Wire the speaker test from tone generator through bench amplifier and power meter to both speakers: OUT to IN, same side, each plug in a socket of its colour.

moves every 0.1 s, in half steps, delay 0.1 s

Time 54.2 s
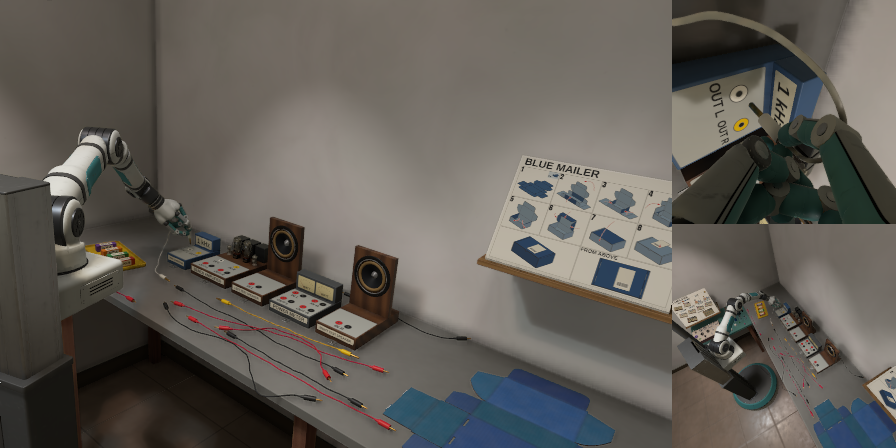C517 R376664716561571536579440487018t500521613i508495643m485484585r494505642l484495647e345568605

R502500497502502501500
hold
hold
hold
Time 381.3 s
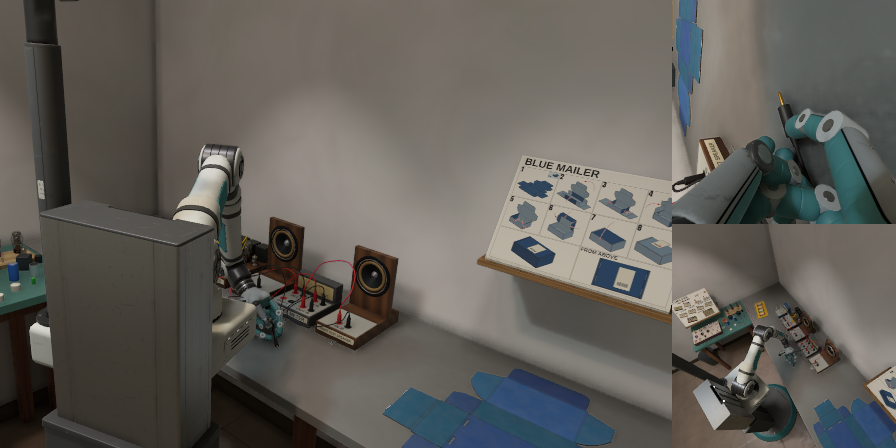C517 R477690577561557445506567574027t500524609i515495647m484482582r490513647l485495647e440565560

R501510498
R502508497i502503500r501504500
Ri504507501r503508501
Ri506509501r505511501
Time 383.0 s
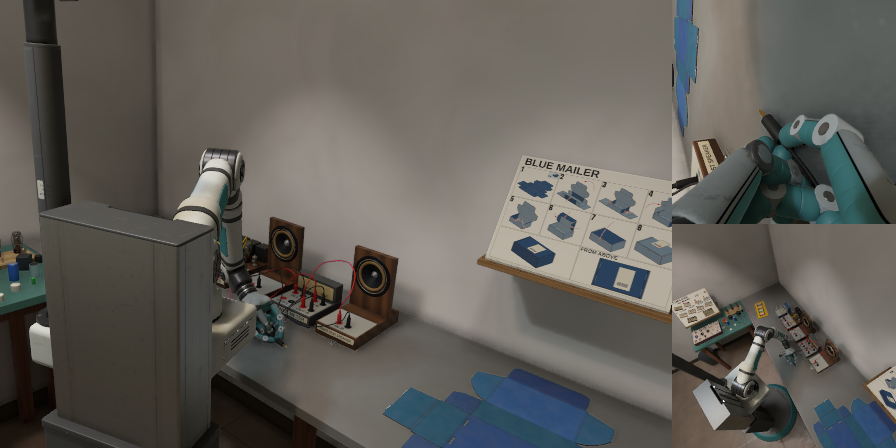C517 R478692576561557445506566575022t500524609i508496643m484482582r494507643l485495647e440568561

Ri488505492r508491492
Ri488505491r509490491
hold
Ri490506492r509493492
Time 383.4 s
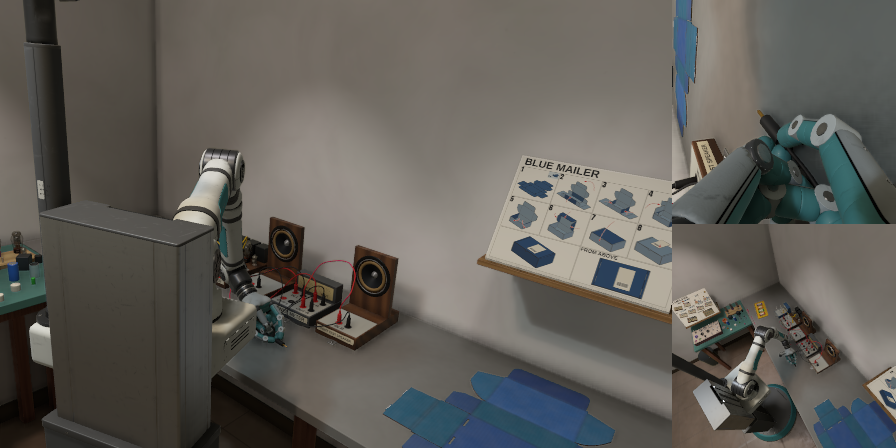C517 R478693576561557445506566575022t500524610i507495642m484481581r493506642l484495647e440568561

Ri491507493l500500499
Rr510493493l501501498
hold
Rl501500500
hold
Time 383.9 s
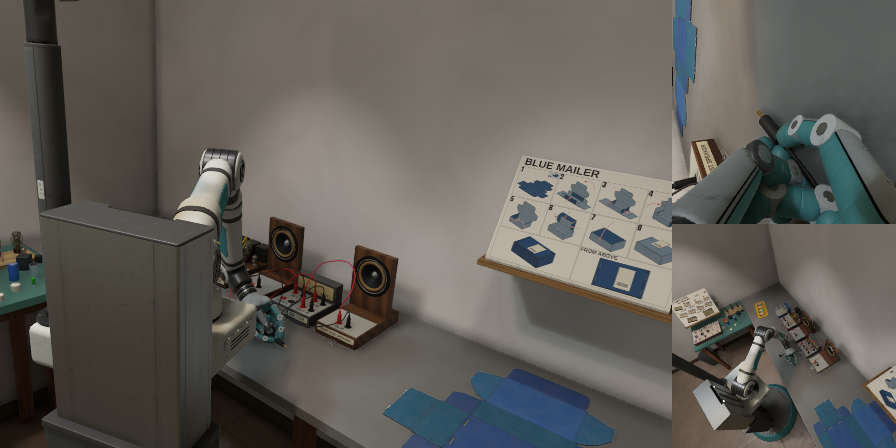C517 R478693576561557445506566575022t500524609i507495642m484482582r493505642l484494647e440568561

hold
R501490498
R501478498502502504500
R501462498504506508500
R503450500508512513500
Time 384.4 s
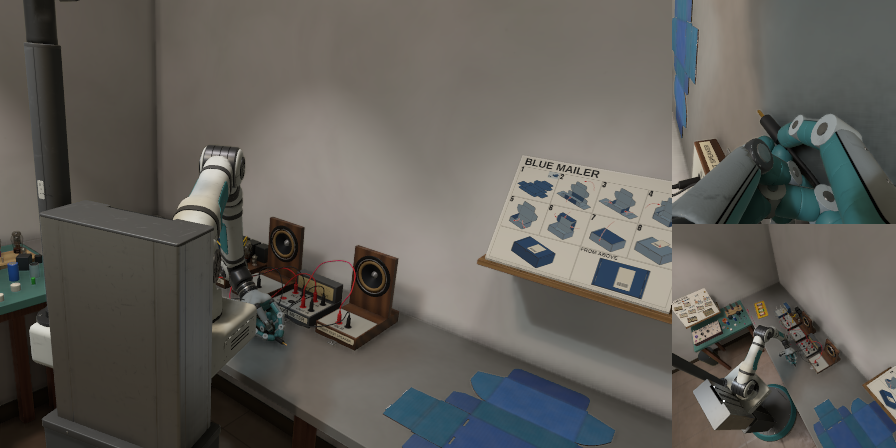C517 R478690576559559445505566575022t500524610i507496643m484481581r494506642l485495647e441566561

R504448501510518520500
R505452503511520525500
R505460503512520528500
R505466503513522529500
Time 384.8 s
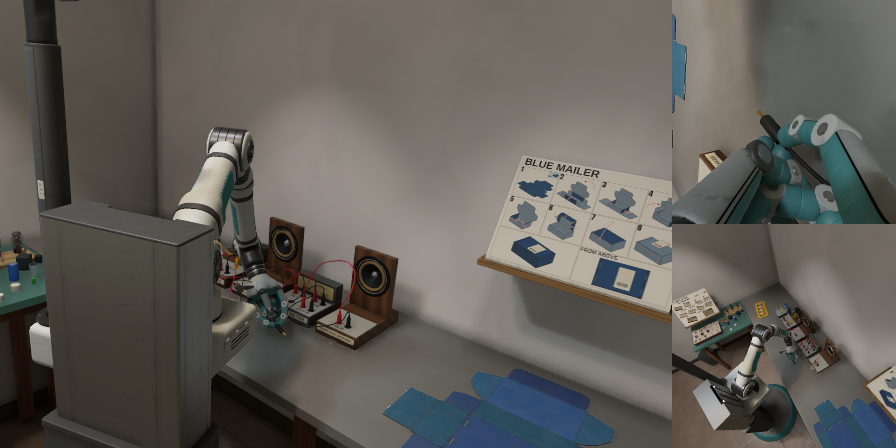C517 R478679577539573443505560580022t500524609i507496643m484482582r494506642l485495647e448551553

R505468503516522529500
R506468502516520529500
R505468503517520527500
R505470503517520527500
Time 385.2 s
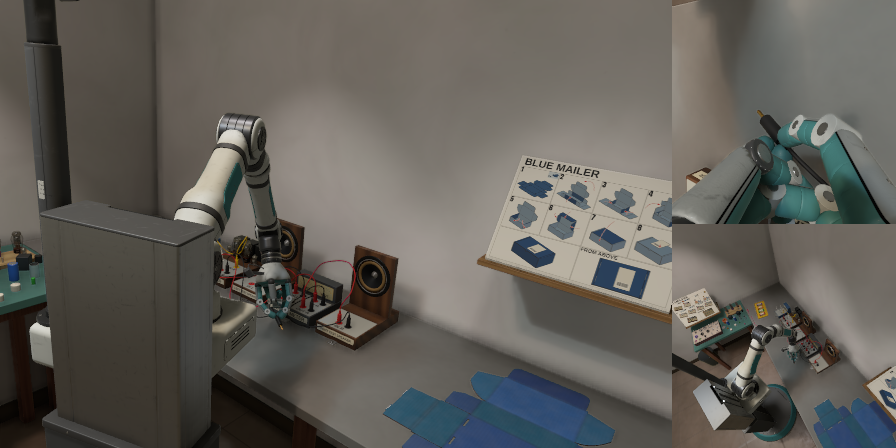C517 R478673578517584448506552585022t500524610i507496643m484481581r494506642l485495647e454544547

R505470503519520528500
R507470505522518528500
R507472507523518526500
R506474509524518525500
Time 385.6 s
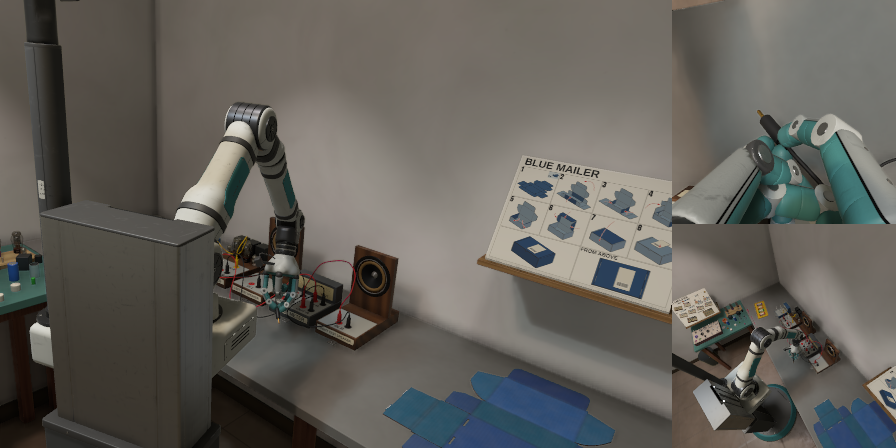C517 R478667580492592461509540591022t500524609i507496643m484482582r494506642l485495647e461536539

R506474509525518523500
R506476512526518521500
R507478515528518520500
R507478517529518518500
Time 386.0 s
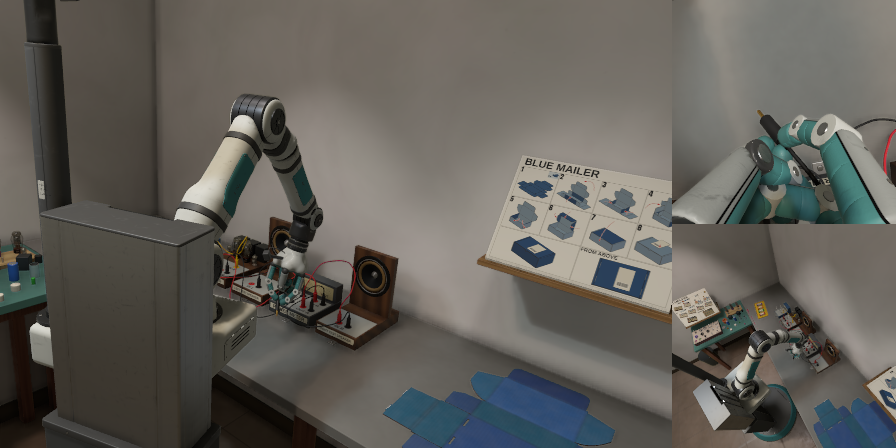C517 R479663584472594481516524596022t500524609i507496643m484482581r494506642l485495647e465531532

R509478519529518518500
R508478523530518517500
R509482526532518513500
R509482529533520509500
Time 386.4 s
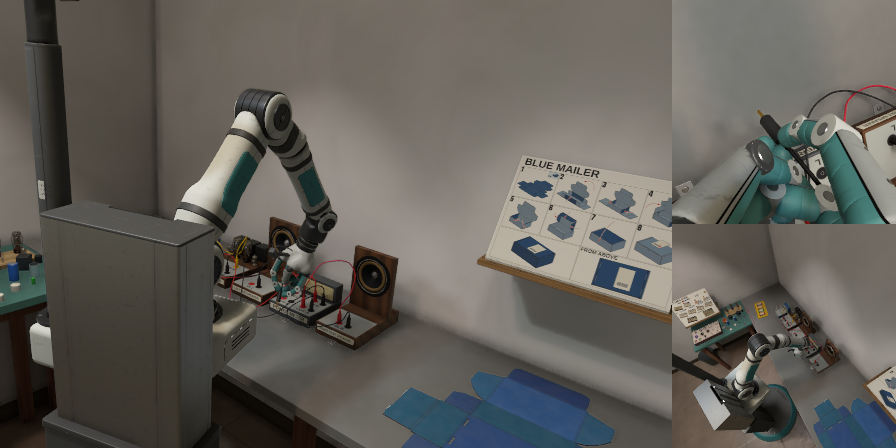C517 R480658591459591510529502596022t500524609i507496643m484482582r494506642l485495647e469527524

R508482533533520509500
R508482537533518506500
R510482541533518502500
R509482543534520497500
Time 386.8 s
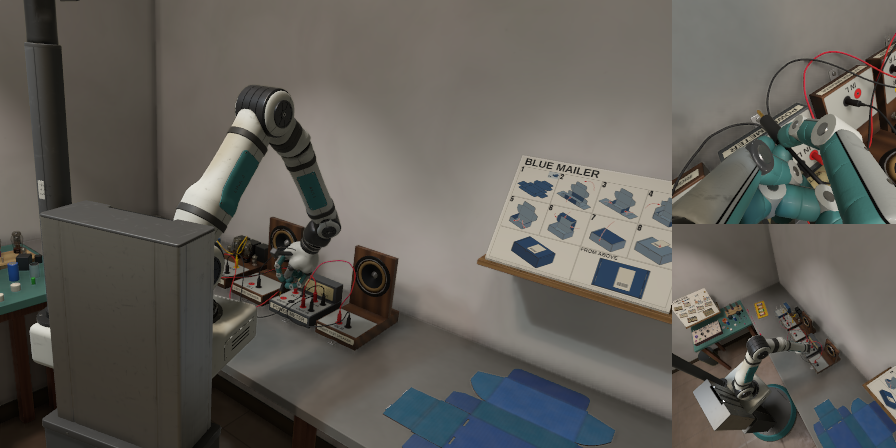C517 R482654600459583537542481589022t500524609i507496643m484482581r494506642l485495647e470525521

R510482549532522493500
R510482551531522490500
R507492552528522485500
R504504550523522482500
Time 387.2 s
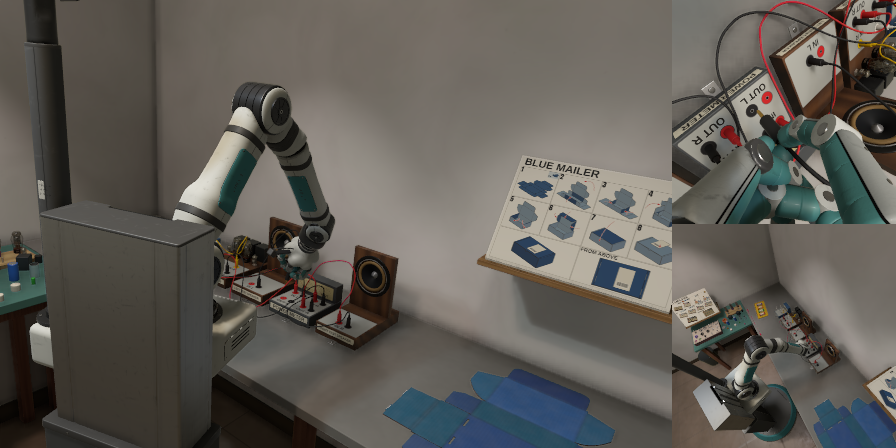C517 R484651612473575561553459574022t500524609i507496643m484482582r494506642l485495647e468524520

R501524540513522482500
R499540529506522482500
R498552520500520483500
R495558514493518485500
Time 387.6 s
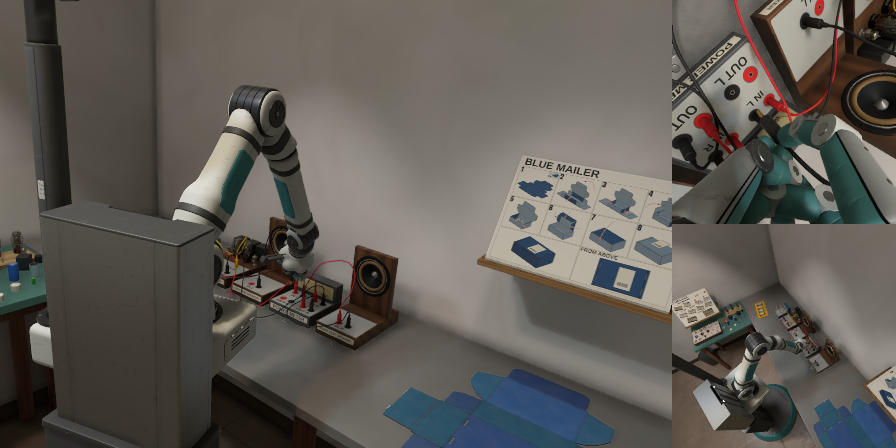C517 R485659619493574567557448563022t500524609i507496643m484482582r494506642l485495647e465527527

R495550507493514490500
R496534502495508494500
R500514500498504496500
R498504499
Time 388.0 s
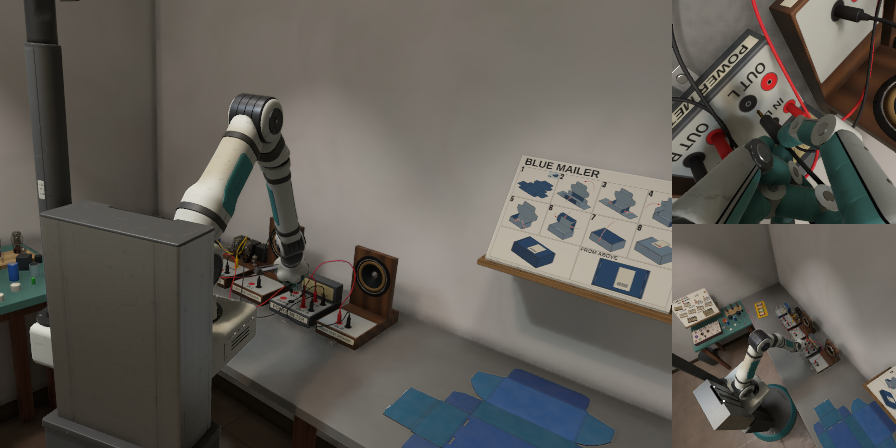C517 R485667620501577564559447562022t500524610i507496643m484481581r494506642l485495647e464531532

hold
R501498498
hold
hold
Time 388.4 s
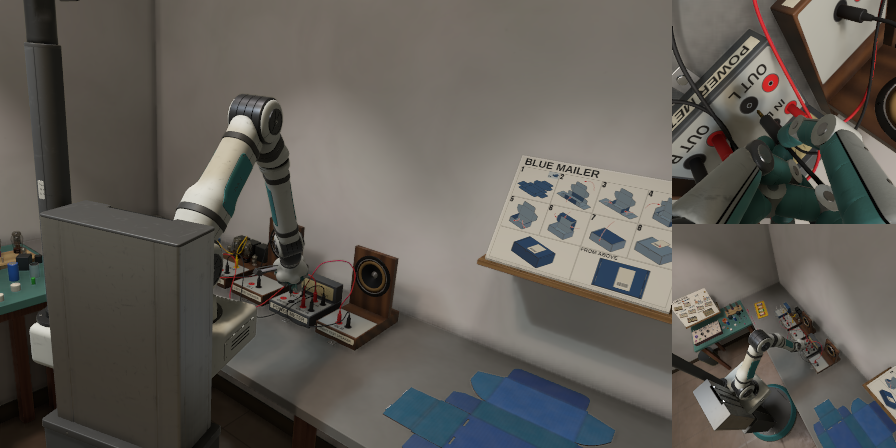C517 R485667621502577564559447561022t500524609i507496643m484482582r494506642l485495647e464531533

hold
R498506496492500501500
R500514497486500502500
R504514501490500500500
R506510502
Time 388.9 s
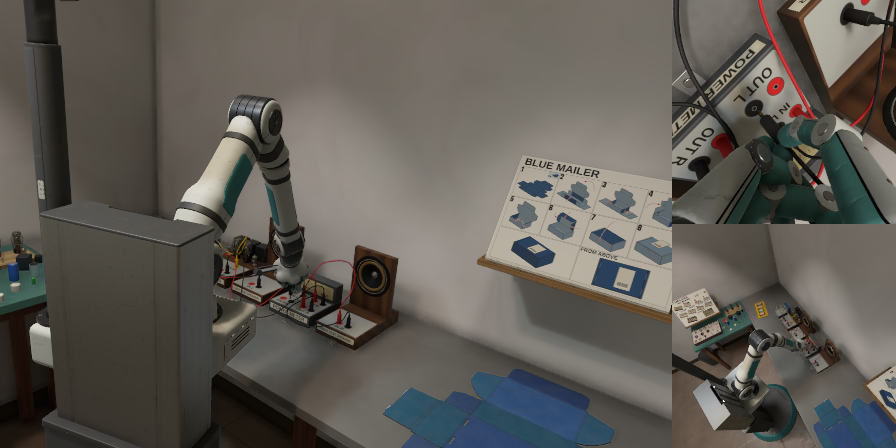C517 R485670621501581559559452564022t500524610i507496643m484481581r494506642l485495647e464533534

R506508502
R505504503
R502504501
R500504497
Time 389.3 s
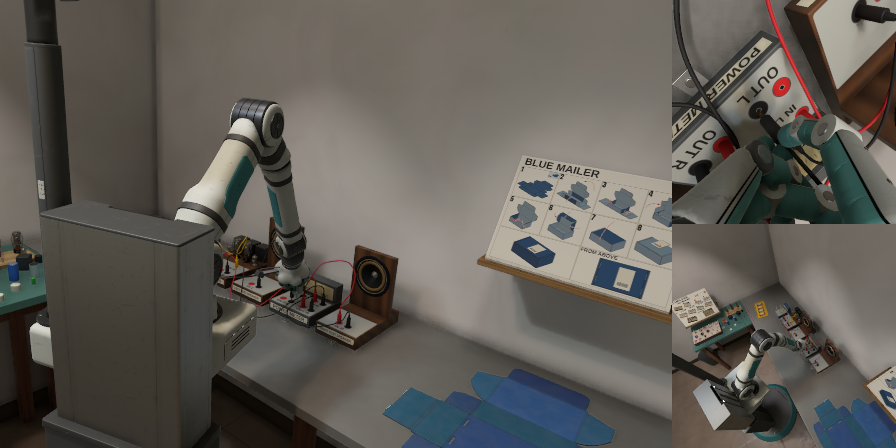C517 R486671621502581559559452565022t500524609i507496643m484482582r494506642l485495647e465534535

hold
hold
hold
hold
